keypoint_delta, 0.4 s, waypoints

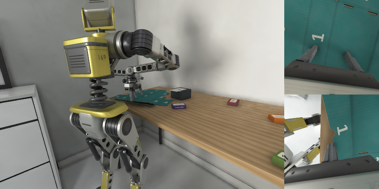R -92 277 938, -5 99 -9, 52 11 85, 0. L -46 309 1165, 29 94 -18, -53 0 -85, 89. Base. Camera 326, -2 25 97, 100 6 0

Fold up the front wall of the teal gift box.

R517471527508504517513500524 L499512498497500495502500502
